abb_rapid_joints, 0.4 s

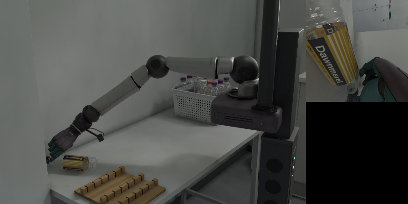R joints -16 89 23 38 -132 -24 30, 739 400 799, 66 17 -74, -25 97 0, 22, tips 15 21 124, 15 73 125, 7 44 74, -10 40 66, -21 40 59. Torso joints 737. Base. Camera -303 1418 1453, 46 -84 -29, -88 -48 -2
MoveAbsJ [-16.3,89.1,23.0,38.0,-132.1,-24.2,30.1], vmax, fine, tool0;
g_MoveTo 22.1;
Set_thumb [15.1,21.1,124.4];
Set_index [15.1,72.6,125.2];
Set_middle [6.6,43.9,73.8];
Set_ring [-9.6,40.0,65.8];
Set_little [-21.1,39.5,59.5];
Set_torso [736.8];
Set_base [0.0,0.0,0.0];

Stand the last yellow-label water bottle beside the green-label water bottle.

MoveAbsJ [-18.5,93.5,20.0,29.3,-132.9,-27.5,34.0], vmax, fine, tool0;
g_MoveTo 23.5;
Set_thumb [15.1,20.2,124.2];
Set_index [15.1,73.9,124.9];
Set_middle [6.6,43.9,73.9];
Set_ring [-9.6,40.3,66.7];
Set_little [-21.0,39.9,59.7];
